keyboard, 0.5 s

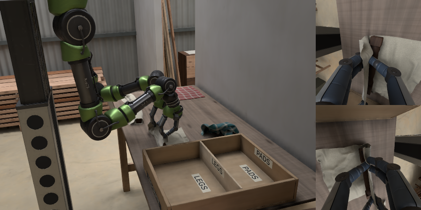R 9 597 1211, -33 94 -8, -92 -34 -21, 0, tips 0 -5 145, 12 5 146, -12 5 147. L -38 612 1370, -35 93 -8, 91 36 22, 0, tips 0 7 146, 12 -3 148, -12 -5 148. Base. Camera 685, -2 35 94, 100 4 0

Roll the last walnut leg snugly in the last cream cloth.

R> d15 f19 w5 k3 j11 L> d11 f11 w4 k3 j11
